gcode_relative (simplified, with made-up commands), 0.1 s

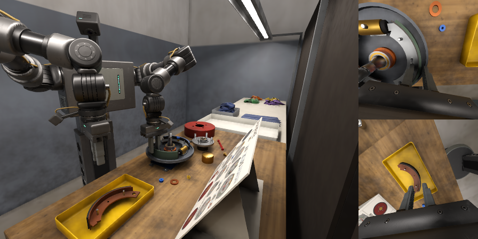R 552 -203 172, 0 0 -100, -100 5 0, 22. L 468 62 86, 0 0 -100, -3 -100 0, 22. Base. Camera 1039 -355 425, -68 68 -27, 70 71 2

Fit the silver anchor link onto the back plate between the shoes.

T2 G91 G1 X-0.2 Y0.3 Z13.9
